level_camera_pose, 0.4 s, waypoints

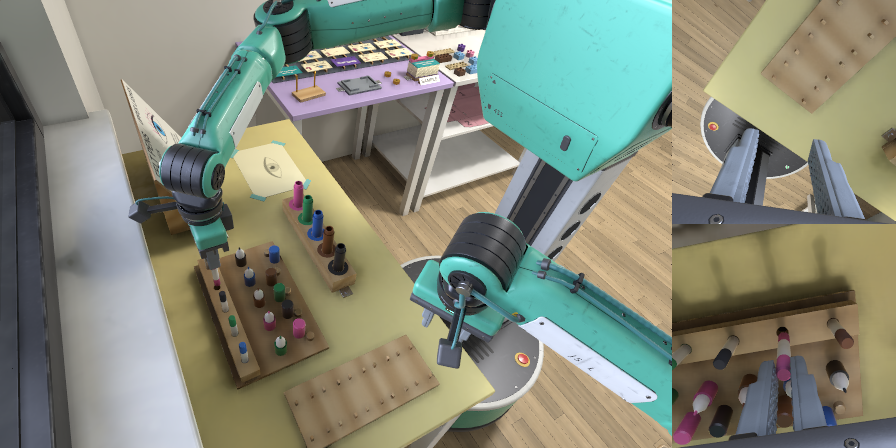R -181 613 478, 0 100 0, -46 0 89, 11. L 202 532 308, 10 98 15, -84 0 54, 40. Base. Camera 733, 6 72 69, 100 -8 0
R455653369500600500454500589011 L550633327510598515416500554040 B500500500

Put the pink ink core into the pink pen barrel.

R465641386500600500454500589009
